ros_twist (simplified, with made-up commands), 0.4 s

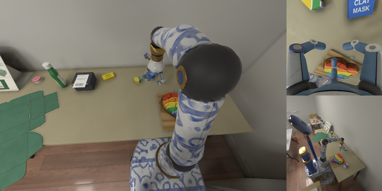R 461 50 73, -1 -1 -100, 5 -100 1, 47, tips 0 -32 133, 27 16 132, -27 16 132. Base. Camera 13 147 535, 59 -4 -81, -6 -100 0

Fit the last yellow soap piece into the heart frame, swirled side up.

twist: {linear: {x: 0.097, y: 0.198, z: -0.034}, angular: {x: 0.01, y: 0.00, z: 0.20}}
gripper: {position: 0.047}
thumb: {thumb_x: 0.000, thumb_y: 0.000, thumb_z: 0.000}
index: {index_x: 0.000, index_y: 0.000, index_z: 0.000}
middle: {middle_x: 0.000, middle_y: 0.000, middle_z: 0.000}
cmd_vel: {linear: {x: 0.000, y: 0.000}, angular: {z: 0.000}}
